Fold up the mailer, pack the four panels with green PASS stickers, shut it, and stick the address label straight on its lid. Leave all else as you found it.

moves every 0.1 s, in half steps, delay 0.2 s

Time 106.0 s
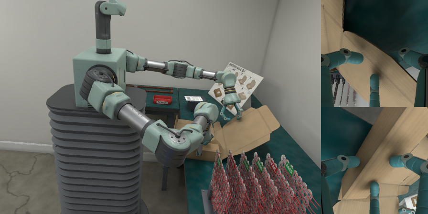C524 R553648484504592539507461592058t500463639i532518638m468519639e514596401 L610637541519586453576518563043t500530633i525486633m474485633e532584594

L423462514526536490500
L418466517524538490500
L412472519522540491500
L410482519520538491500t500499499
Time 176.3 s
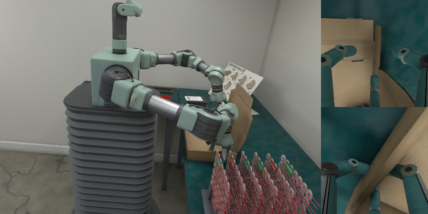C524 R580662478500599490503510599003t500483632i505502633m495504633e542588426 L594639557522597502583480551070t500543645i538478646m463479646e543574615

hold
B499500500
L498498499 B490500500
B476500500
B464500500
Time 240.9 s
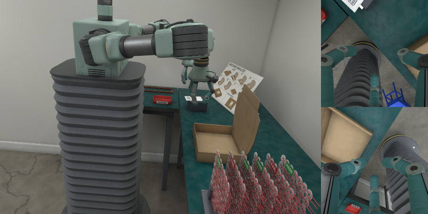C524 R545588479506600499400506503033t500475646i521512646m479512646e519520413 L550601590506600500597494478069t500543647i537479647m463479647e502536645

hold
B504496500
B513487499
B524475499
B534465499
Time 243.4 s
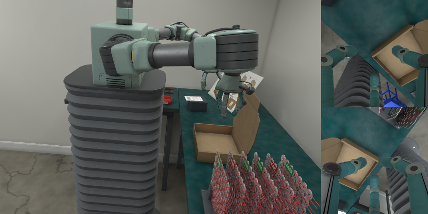C524 R569588451506600499400506504033t500475646i521512646m479512646e542520386 L575601563507600500597493478069t500543647i537479647m463479647e527536618

R471516412
R465520389
R464520375
R465518371
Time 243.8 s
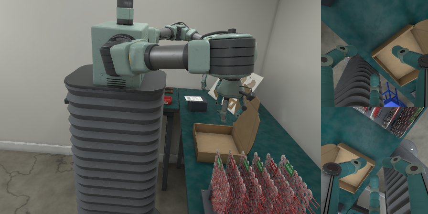C524 R565591439506600499400506504033t500475646i521512646m479512646e534522375 L574601563507600500597493477069t500543647i537479647m463479647e527536618

R469514370501500504500
R471512371499502506500
R471510371500502508500
R474518383500502508500
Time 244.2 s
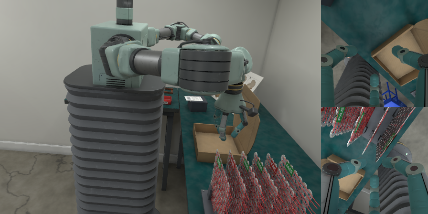C524 R559594416505600500400505504033t500475646i521512646m479512646e516526359 L574601562507600500597493477069t500543647i537479647m463479647e527536618

R481536410
R487550444499500506500
R494552475
R498538492e506512501
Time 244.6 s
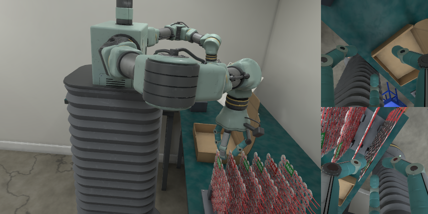C524 R555600399500600501400500505033t500475646i521512646m479512646e503531352 L574600562507600500597493477069t500543647i537479647m463479647e527536618

R498522500e509502504
hold
hold
hold
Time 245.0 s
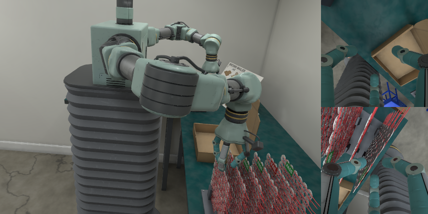C524 R555605397499600500400499505033t500475646i521512646m479512646e504532352 L575601562507600500597493477069t500543647i537479647m463479647e527536618

hold
R499510506500502498500t500505500i496498500m504498500
R499524513
R499536513t500505500i496498500m504498500
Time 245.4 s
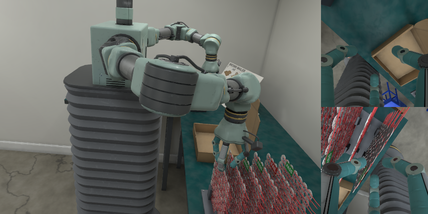C524 R555606398500600500400500505032t500476646i520512646m479512646e504532352 L574600562507600500597493477069t500543647i537479647m463479647e527536618

R497538507t500505500i496498500m504498500
R500528500t500505500i496498500m504498500
R500516500t500505500i496497500m504498500
R500506500t500505500i496497500m504497500
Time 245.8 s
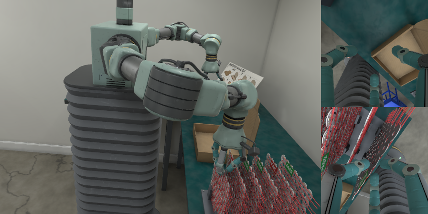C524 R556612399500600500400500506019t500483646i515509647m484509646e506535352 L575601562507600500597493477069t500543647i537479647m463479647e527536618

R500500500t500505500i496497500m504497500
R500498500t500505500i496498500m504497500
Rt500505500i495498500m504498500
Rt500499500i500500499m505497500
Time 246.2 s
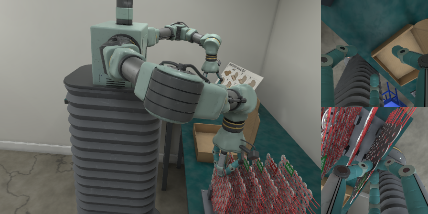C524 R556613399500600500400500506009t500488647i511507647m488507647e506535353 L574601562507600500597493477069t500543647i537479647m463479647e527536618

Ri501500499m505497499
Rt500499499m506496499
Rt500507497i493496497m508495496
Rt500521489i478487485m522487483
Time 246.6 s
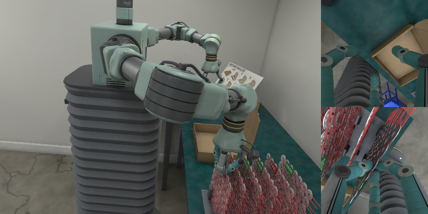C524 R556613399500600500400500506007t500487647i511507646m493505647e506535353 L574601562507600500597493477069t500543647i537479647m463479647e527536618

Rt500531479i467480470m532480467
Rt500532476i466480465m534478461
Ri467480466m534478462
hold
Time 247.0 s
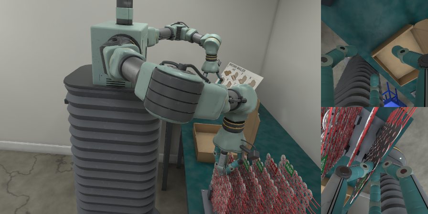C524 R556613399500600500400500506000t500491646i506505644m496505645e506535353 L574601562507600500597493477069t500543647i537479647m463479647e527536618

hold
R498482500
R498464500
R498440500
R498420500
R498398500
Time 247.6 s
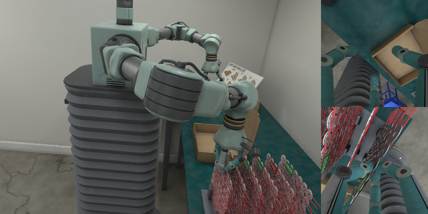C524 R556609399500600500400500506000t500491646i506505644m496505645e505533352 L575601562507600500597493477069t500543647i537479647m463479647e527536618

R498380500
R496370501m533478463e491444504
R496366501e494440508
R496366501e496438511
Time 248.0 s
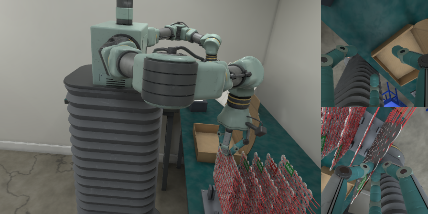C524 R556590399501600500400501506000t500491645i506505644m496505645e503526352 L574601562507600500597493477069t500543647i537479647m463479647e527536618

R501368504500500500500
R518380516
R537398536 L498498500
R551434568
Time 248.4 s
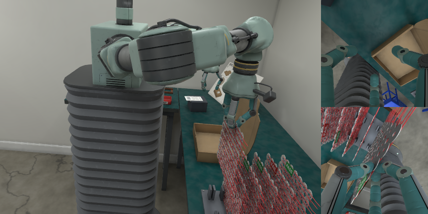C524 R557567400501600500400501506000t500491645i506505644m496505645e502516354 L574600562507600500597493477069t500543647i537479647m463479647e527536618

R554466598
R550492618
R546498623501500498500
R542500624501502496500
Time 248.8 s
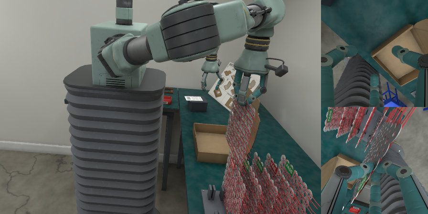C524 R566559414500600500400500505000t500491645i506505644m496505645e516508365 L575601562507600500597493477069t500543647i537479647m463479647e527536618

R539500622
R537500623501502496500
R537500623501500496500
R535502623501500494500
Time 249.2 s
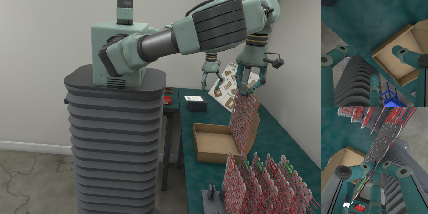C524 R574559436502600500400502506000t500491645i506505644m496505645e531506379 L574601562507600500597493477069t500543647i537479647m463479647e527536618

R535502623501500494500
R531502622501500494500
R531504622501500494500
R527508621501500494500
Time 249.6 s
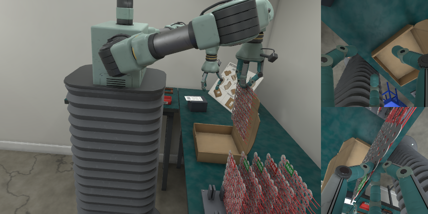C524 R581560458505600500400505506000t500491645i506505644m496505645e543505397 L575601562507600500597493477069t500543647i537479647m463479647e527536618

R523514622500500492500
R516524621502500489500
R510538619502500489500
R504550614501500487500
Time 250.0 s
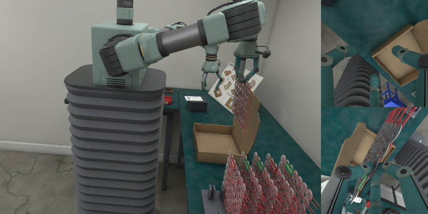C524 R586563480509600499401509506000t500491645i506505644m496505645e551506416 L575601563507600500597493477069t500543647i537479647m463479647e527536618

R501562609499500488500
R498576597499500486500
R497592581501500485500
R499608556500500484500
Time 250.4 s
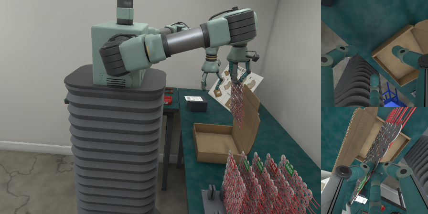C524 R588573500516599498401516506000t500491645i506505644m496505645e555512434 L575601563507600500597493477069t500543647i537479647m463479647e527536618

R500616533501500485500
R502614516501500487500
R504604507501500487500
R504588501502500489500
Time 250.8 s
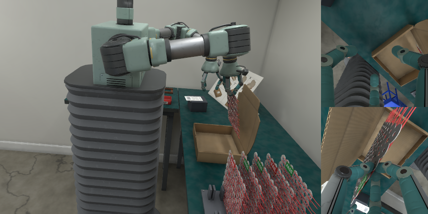C524 R589593508524597498403524506000t500491645i506505644m496505645e558525441 L575601563507600500597493477069t500543647i537479647m463479647e527536618

R504576499500500490500
R503562497500500492500
R503554497500500492500
R505542497500500492500
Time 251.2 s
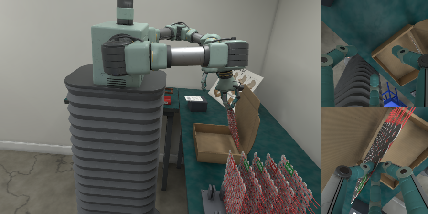C524 R590609509530595498405530506000t500491645i506505644m496505645e559534442 L575601562507600500597493477069t500543647i537479647m463479647e527536618

R503534497
R501522498501500494500
R499516496
R497506497499500496500
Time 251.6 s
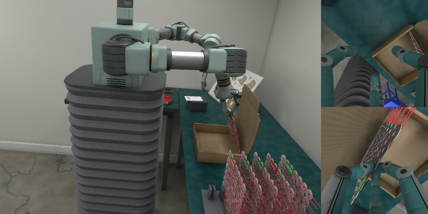C524 R591616508533594498406533506000t500491645i506505644m496505645e559539443 L575601563507600500597493477069t500543647i537479647m463479647e527536618

hold
hold
R498496499
hold
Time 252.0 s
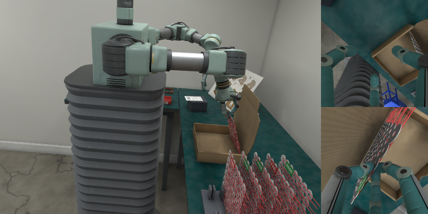C524 R591617508535594498406535506000t500491645i506505644m496505645e559540443 L575601563507600500597493477069t500543647i537479647m463479647e527536618

Rt500524484i474484477m527482474
R495498497t500509496i490494494m511493493
R493498497t500499500i501500500m499500500
R491500498t500498500i502501500m499501500
R489500498t500497499i502501499m498501499
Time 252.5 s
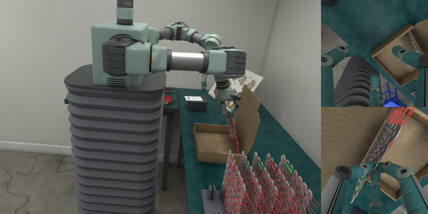C524 R591617508535594498406535506002t500490646i507506645m495506646e559540443 L575601563507600500597493477069t500543647i537479647m463479647e527536618

R481506498t500497499i503501499m497502499
R471510499t500488500i511506501m487506500
R467516500t500480500i519510502m480510501
R467518500t500475500i525513502m474513501
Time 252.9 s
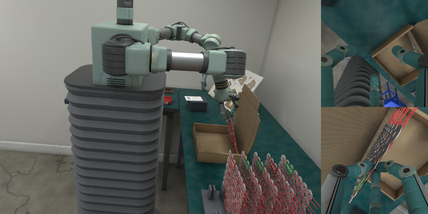C524 R588618508535594498406535506012t500484646i511508644m490508645e559541443 L575601563507600500597493477069t500543647i537479647m463479647e527536618

R467520500t500474501i527514502m474514501
R467520500t500473500i526514500m474514500
R469520501t500482500i518510500
R471522501
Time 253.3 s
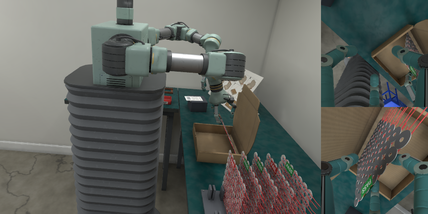C524 R583622509535594498406535506079t500451647i541524647m461524647e559543444 L575601563507600500597493477069t500543647i537479647m463479647e527536618

R471524501500500502500i505502500
R471526499501500504500
R473526500501500506500
R475526500502500508500
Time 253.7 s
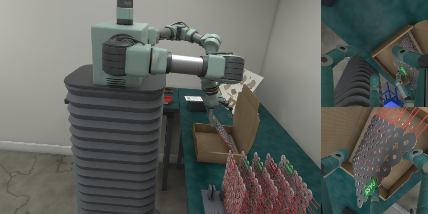C524 R578627509534594498406534506100t500442646i551530647m451529646e559546445 L575601563507600500597493477069t500543647i537479647m463479647e527536618

R477528499500500508500
R479530499500500508500
R481530498500500508500
R484530500502500510500
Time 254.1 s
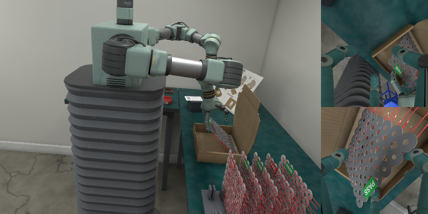C524 R574632509529596498405529506101t500442646i551530647m450529646e558550445 L575601562507600500597493477069t500543647i537479647m463479647e527536618

R485530499502500510500
R485530497500500510500
R485530497501500512500
R487530499501500512500
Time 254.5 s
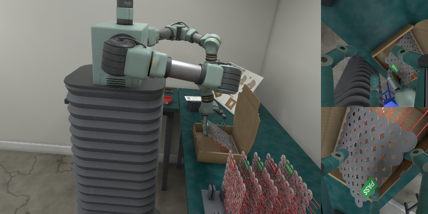C524 R572638510524597499403524507101t500442646i551530647m450529646e558555445 L575601562507600500597493477069t500543647i537479647m463479647e527536618

R489530498501500512500
R489528498501500512500
R491526498501500512500m499499500
R494524499502500510500
